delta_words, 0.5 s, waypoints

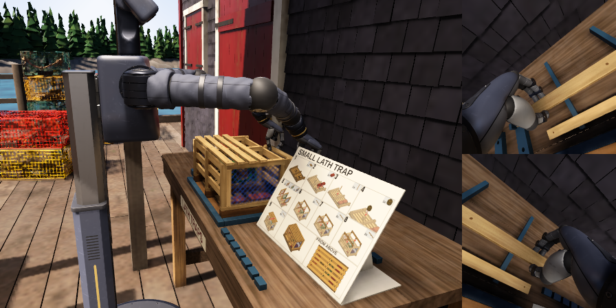R 297 391 1252, -5 100 -2, 94 5 34, 21, tips 15 28 124, 24 64 125, 6 64 125, -10 43 56, -22 42 51. L 203 392 1511, -5 100 -1, -94 -5 -34, 21, tips 15 -28 124, 24 -64 125, 7 -64 125, -10 -42 56, -22 -41 51. Base. Camera 545, 0 27 96, 100 -2 0

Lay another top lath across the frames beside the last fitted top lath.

R left 93 up 94 near 33 tipaway 0 close 14t501519494i499492497m499490496r500500500l501500501 L left 92 up 94 near 34 tipaway 0 close 15t502480494i499508497m499511496r500500499l500500500 B500500500
